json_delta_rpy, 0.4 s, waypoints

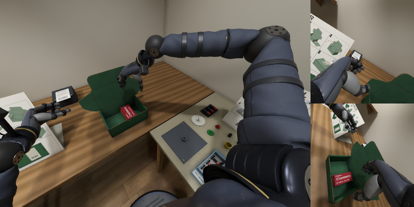R 555 -143 228, 12 -2 -99, 61 79 6, 72, tips 15 3 125, 21 91 125, 4 91 125, -13 91 122, -27 92 108. L 577 155 214, 55 -75 -37, -81 -59 0, 47, tips 15 -16 124, 21 -78 125, 4 -78 125, -13 -79 122, -28 -81 109. Base. Head -28 45. Camera 122 -38 553, 62 -33 -71, -47 -88 0

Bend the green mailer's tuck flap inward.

{"right": {"position": {"x": 30.8, "y": -4.1, "z": 78.8}, "rotation": {"roll": 4.3, "pitch": 3.7, "yaw": -32.1}, "thumb": {"thumb_x": 0.1, "thumb_y": 0.1, "thumb_z": 0.0}, "index": {"index_x": -0.1, "index_y": -0.5, "index_z": 0.8}, "middle": {"middle_x": 0.1, "middle_y": -0.4, "middle_z": 0.9}, "ring": {"ring_x": 0.0, "ring_y": -0.3, "ring_z": -0.2}, "little": {"little_x": 0.0, "little_y": 0.3, "little_z": 0.5}}, "left": {"position": {"x": 0.5, "y": 0.2, "z": -0.9}, "rotation": {"roll": 0.2, "pitch": 0.0, "yaw": -0.1}, "thumb": {"thumb_x": -0.1, "thumb_y": 0.2, "thumb_z": 0.0}, "index": {"index_x": 0.0, "index_y": -0.9, "index_z": 0.5}, "middle": {"middle_x": 0.0, "middle_y": 0.4, "middle_z": 0.0}, "ring": {"ring_x": 0.0, "ring_y": -0.3, "ring_z": 0.0}, "little": {"little_x": -0.1, "little_y": 0.0, "little_z": 0.0}}}
